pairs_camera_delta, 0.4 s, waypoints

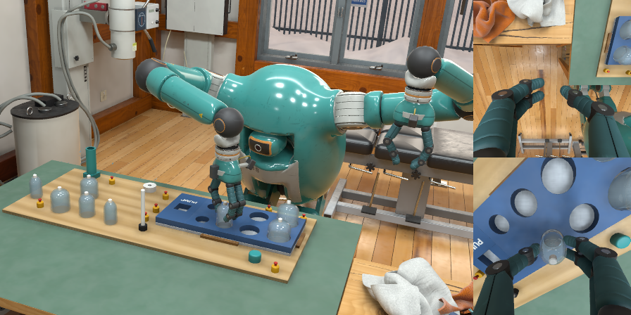R -30 136 1356, -5 93 36, 61 32 -73, 33, tips 0 -26 145, 12 25 146, -12 24 146. L 403 7 1282, -6 93 35, -92 -19 34, 24, tips 0 21 146, 12 -20 147, -12 -20 147. Base. Camera 690, 6 -93 -36

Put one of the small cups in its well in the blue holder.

R: position x=-1 y=+13 z=+5 rotation rx=+0.3 ry=-0.2 rz=+0.7 grip=-1 thumb thumb_x=+0 thumb_y=-1 thumb_z=+0 index index_x=+0 index_y=+1 index_z=+0 middle middle_x=+0 middle_y=+1 middle_z=+0 | L: position x=+0 y=+0 z=+1 rotation rx=+0.5 ry=+0.0 rz=+0.0 grip=+1 thumb thumb_x=+0 thumb_y=+0 thumb_z=+0 index index_x=+0 index_y=+0 index_z=+0 middle middle_x=+0 middle_y=+0 middle_z=+0 | base forward=+0 left=+0 turn_left=+0.0
